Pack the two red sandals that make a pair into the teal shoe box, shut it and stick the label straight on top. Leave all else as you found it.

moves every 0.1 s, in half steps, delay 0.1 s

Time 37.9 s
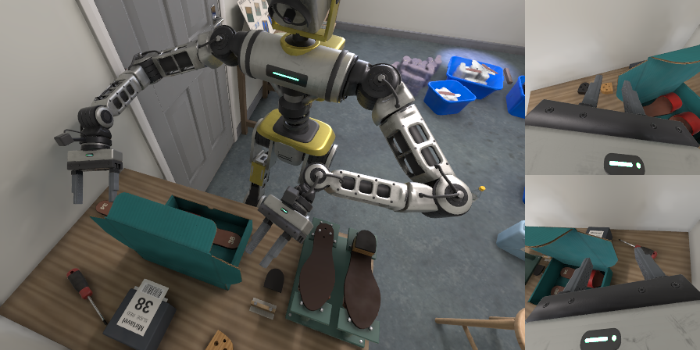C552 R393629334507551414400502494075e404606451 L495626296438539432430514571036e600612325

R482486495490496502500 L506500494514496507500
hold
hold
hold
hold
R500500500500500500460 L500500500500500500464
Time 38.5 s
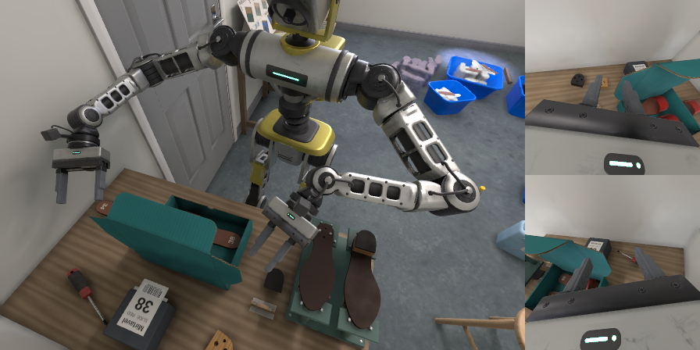C552 R388626332509543410400500490075e404608450 L497626295437544435428500569036e603610326

R500500500500500500460
R500500500500500500460
R500500500500500500464
hold
hold
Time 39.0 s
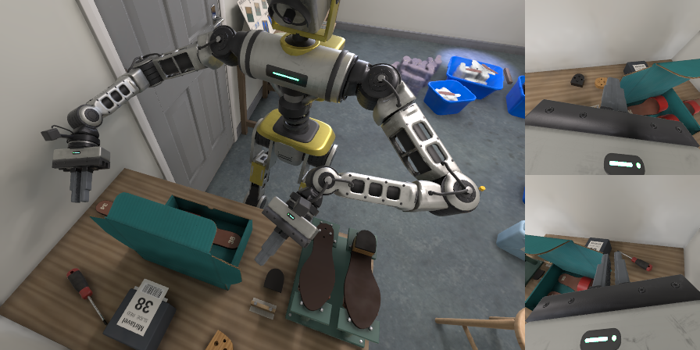C552 R388626332509543410400500490000e404608450 L497626295437544435428500569000e603610326

R500502498 L498500500
R502504492 L494504496
R503508482 L487508487
R503516468 L475516477e478502491
R506522458 L467522471
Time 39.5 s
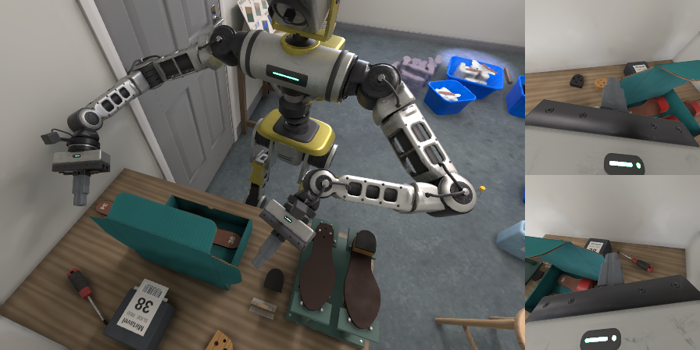C552 R389627329509543410400500490000e405609448 L494627293437544435428500569000e601611325

R510524456 L463524472500502500500
R514522463 L465522480
R517514479 L472516495
R520510499e498496506 L481510513
R525506517 L491504528
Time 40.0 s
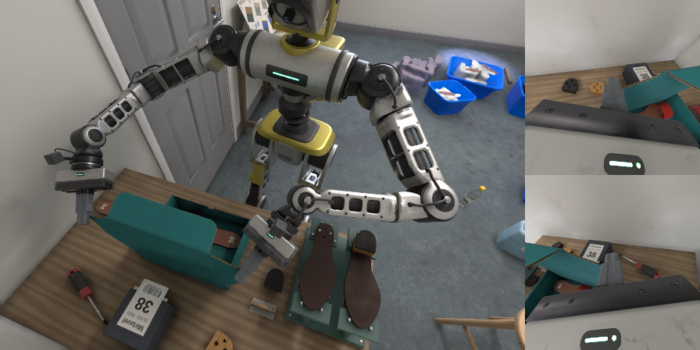C552 R393633321508543410400500491000e406613440 L486633288437544435428500570000e592615323

R533504523 L490502540
R541504522 L484502547
R547504518 L476502551
R552504512 L468502547502506502500
R544508510502494498500 L472506535502504500500
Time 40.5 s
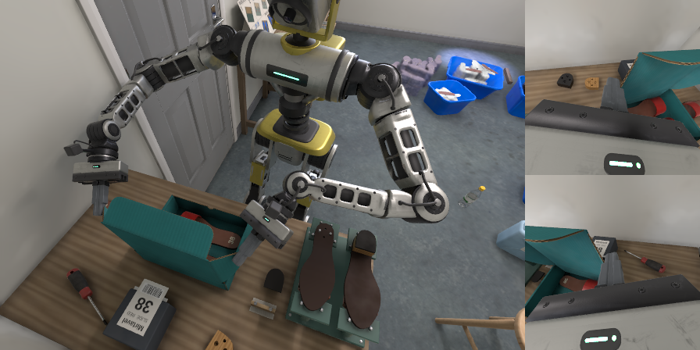C552 R400632327508543410400499491000e405610447 L484633298437543435428500570000e590617324

R540508510502490498500 L477506533500510500500
R538506512500486500500 L481506533500514500500
R533508513500482500500 L487508533502516500500
R529510517500480498500 L491510534502518500500e512492499
R523514521502482500500 L499512532500518500500
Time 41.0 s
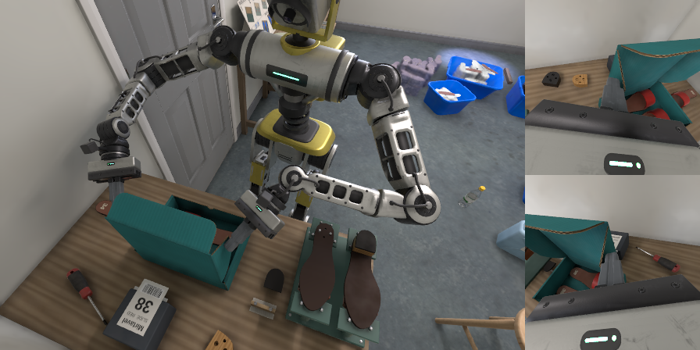C552 R409634330518543412402500480000e405610450 L479634306431543442436500577000e587619324

R519516525502484500500 L503514532500516498500
R517518529502486500500 L507518534502516498500
R517520531504486500500 L509520534504514498500
R519524533506486502500 L510524536504514496500
R518530537508486502500 L510530540504514492500
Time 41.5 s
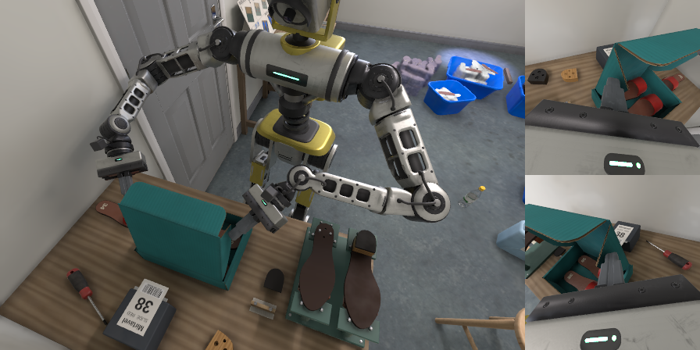C552 R413638338529545415406500467000e406610456 L480638315424544453447500585000e592618326

R518536541510486502500 L512536545504512490500
R518540541512486505500 L514540543506512490500
R518544539512486505500 L514544541507514488500
R517546535512488505500 L512546539507514488500
R515550533512488505500 L511548534507514488500
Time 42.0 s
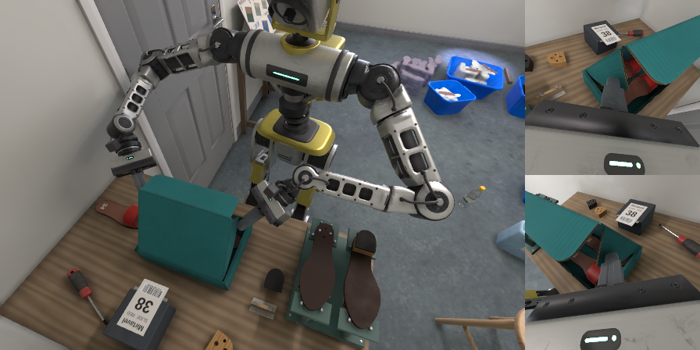C552 R417647349537553424410500456000e407608461 L484648326423553464457500591000e596619328

R513552529512486505500 L511550532505514488500e502500500
R513556527512486507500e500506498 L509554528505512488500e500500498
R511556522510486506500e502510494 L507554522505512488500
R507554516510488506500e502512490 L505552516504512490500
R505552514510490504500 L505550514504512490500
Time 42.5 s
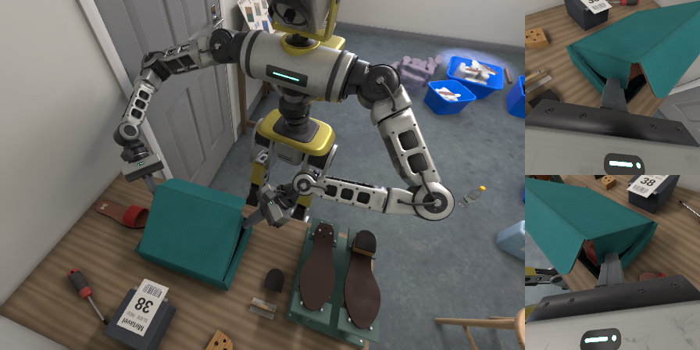C552 R420663357543563435417499445000e408610461 L487663333426563476470500595000e597620328

R501540512508490504500 L508538508502508492500
R496528510506492504500 L512526505502506494500
R492512510 L514510501502504496500
R488498507 L514498497
R486492505 L512492495
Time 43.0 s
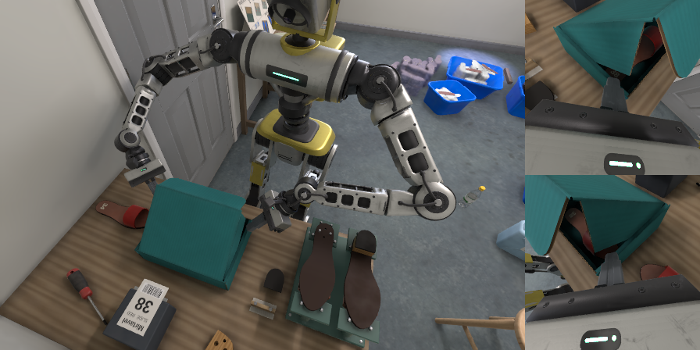C552 R418669359544567440420500441000e408612460 L490669334428567481475500597000e598619328

R490492504 L510492496
hold
R498498500
L500500500
hold
R502498500500498500500 L500500498
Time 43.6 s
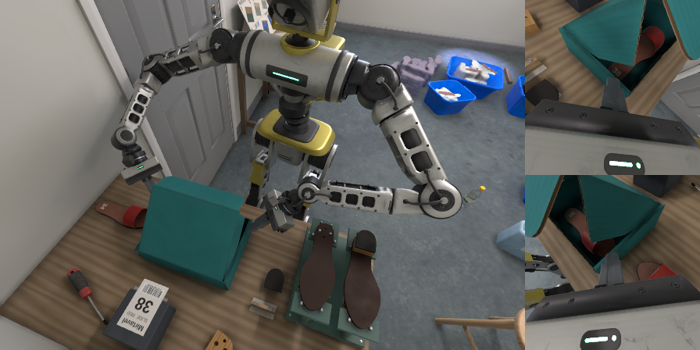C552 R417667360544567440420500441000e408611460 L491668334428567481474500597000e600618328

R502488504500496500500 L497500488500502498500
R502472506500494500500 L489500474500502496500
R503450512500490500500 L482502455500504494500
R505430516500486500500 L477504437500504492500
R507412520500482500500 L471502421502506492500
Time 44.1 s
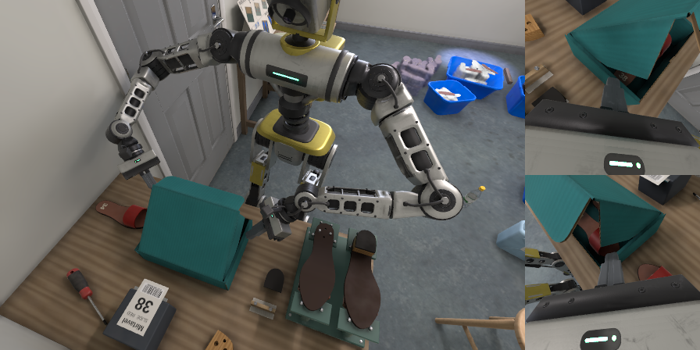C552 R417659362548567443424500436000e407608462 L488668326430569483477500597000e597615326

R513406521500480500500 L466502412502506490500
R523414515500480500500 L466502406502506490500e443454468
R538430506500484498500 L466502408502506490500e439454471
R558452493500490498500 L468504413502506490500
R575472481500494500500 L469514427502506492500
